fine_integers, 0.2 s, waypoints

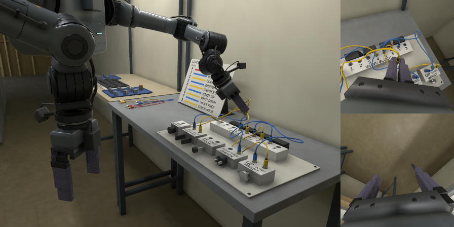R 261 -384 157, 0 0 -100, 0 100 0, 94. L 608 167 187, 63 13 -76, 20 -98 0, 11. Base. Camera 549 -805 456, -21 93 -30, 97 23 1
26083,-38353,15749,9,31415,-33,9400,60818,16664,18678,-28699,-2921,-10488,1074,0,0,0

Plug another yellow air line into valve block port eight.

26095,-38336,15740,7,31412,-4,9400,65983,14894,18406,-27601,-4279,-11499,0,3,10,-4
